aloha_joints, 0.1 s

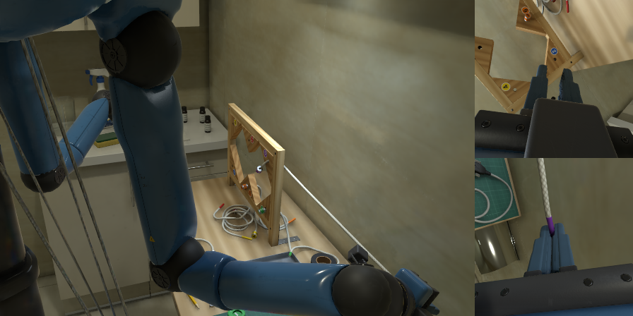R joints 81 2 110 48 -84 39, 313 -618 200, 79 -23 -57, 52 -27 81, 5. L joints 26 -2 113 54 -93 168, 490 219 191, 50 -65 -57, 18 73 -66, 20. Torso joints 790. Base. Camera -307 -720 731, 69 58 -43, 65 -76 2
[0.461, -0.040, 1.977, 0.935, -1.625, 2.925, 0.21, 1.411, 0.032, 1.925, 0.843, -1.463, 0.681, 0.05, 0.790, 0.000, 0.000, 0.000]

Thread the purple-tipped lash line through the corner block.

[0.461, -0.040, 1.977, 0.935, -1.625, 2.925, 0.21, 1.436, 0.050, 1.911, 0.789, -1.431, 0.713, 0.00, 0.790, 0.000, 0.000, 0.000]
